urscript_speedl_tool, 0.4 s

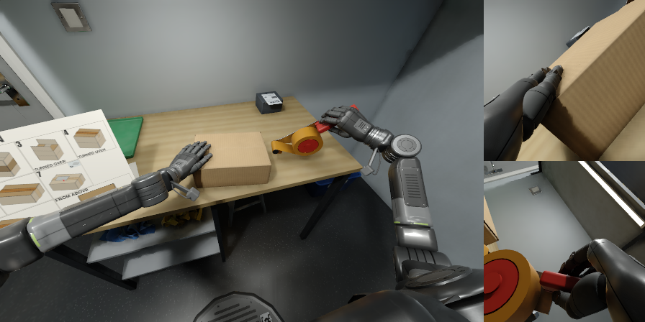R 297 365 535, -38 47 80, -68 -73 11, 14, tips 15 31 124, 21 61 125, 4 60 125, -12 55 119, -28 57 109. L -148 503 428, 15 89 42, -29 45 -84, 29, tips 52 -105 75, 27 -143 97, 4 -153 102, -18 -145 97, -40 -123 85. Base. Head -17 43. Camera 550, 1 72 69, 100 -1 0

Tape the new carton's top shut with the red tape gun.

speedl(in_tool([0.014, -0.006, 0.014, -0.02, 0.07, 0.04]), a=5) # right
rq_move(254) # right
set_thumb([0.000, 0.000, 0.000]) # right
set_index([0.000, 0.000, 0.000]) # right
set_middle([0.000, 0.000, 0.000]) # right
set_ring([0.000, 0.000, 0.000]) # right
set_little([0.000, 0.000, 0.000]) # right
speedl(in_tool([0.000, 0.000, 0.000, 0.00, 0.00, 0.00]), a=5) # left
rq_move(219) # left
set_thumb([0.001, -0.003, -0.002]) # left
set_index([0.000, 0.000, 0.000]) # left
set_middle([0.000, 0.000, 0.000]) # left
set_ring([0.000, 0.000, 0.000]) # left
set_little([0.000, 0.000, 0.000]) # left
set_base([0.000, 0.000, 0.000])
set_head([0.00, 0.00])
